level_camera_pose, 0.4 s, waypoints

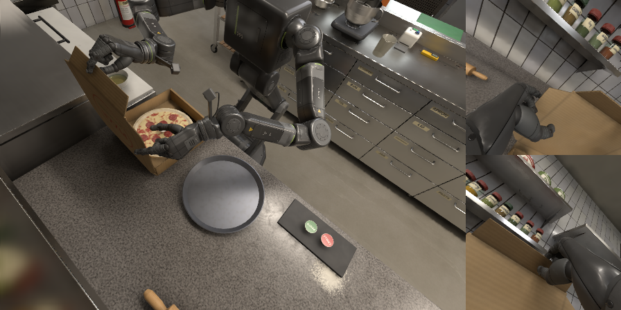R -308 411 471, -66 33 -68, -23 -94 -24, 0, tips 16 44 123, 16 58 123, 7 45 63, -10 42 56, -22 42 51. L -165 502 344, -92 29 28, 29 1 96, 40, tips 15 -16 124, 15 -98 126, 6 -44 74, -10 -40 66, -21 -39 60. Base. Camera 765, 10 85 52, 99 -12 0
R423603368434533432477406476000t500500500i500500500m500500500r500500500l500500500 L459625336408529528529501596040t500500500i500500500m500500500r500500500l500500500 B500500500

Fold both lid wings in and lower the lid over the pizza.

R423604368431512428492401491000t503526487i504479491 L458626335408529528529500596039l500500501
